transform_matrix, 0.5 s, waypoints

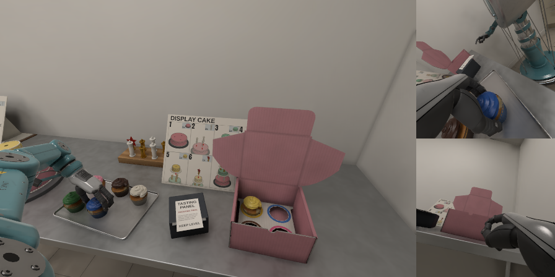R 384 -10 867, 42 75 -51, 69 10 71, 0, tips 33 78 95, 29 110 121, 5 40 64. L 261 658 894, 4 -7 -100, -42 91 -8, 59, tips 16 -9 125, 21 -83 126, 4 -82 126. Base. Head 39 28. Camera 133 58 1408, 69 56 -46, 63 -77 0
right matrix: -0.588 0.693 0.419 0.384 0.654 0.102 0.749 -0.010 0.476 0.714 -0.513 0.867; gripper: 0.000; thumb: 0.033 0.078 0.095; index: 0.029 0.110 0.121; middle: 0.005 0.040 0.064
left matrix: -0.908 -0.418 0.038 0.261 -0.419 0.905 -0.069 0.658 -0.006 -0.079 -0.997 0.894; gripper: 0.059; thumb: 0.016 -0.009 0.125; index: 0.021 -0.083 0.126; middle: 0.004 -0.082 0.126
base: 0.000 0.000 0.000
head: 0.685 0.483

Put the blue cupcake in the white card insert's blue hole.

left matrix: -0.908 -0.418 0.038 0.281 -0.419 0.905 -0.069 0.630 -0.006 -0.079 -0.997 0.949; gripper: 0.054; thumb: 0.016 -0.012 0.125; index: 0.021 -0.082 0.126; middle: 0.004 -0.081 0.125
